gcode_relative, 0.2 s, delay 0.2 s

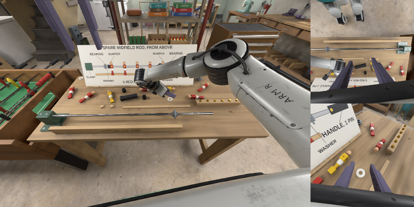R 602 -185 898, 27 -66 -70, -93 -37 0, 50. L 472 126 1239, 0 0 -100, 0 100 0, 60. Base. Head -9 49. Camera 147 -12 1342, 65 -10 -75, -16 -99 0

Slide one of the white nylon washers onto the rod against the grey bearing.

T1 G91 G1 X-0.2 Y-0.3 Z-13.2
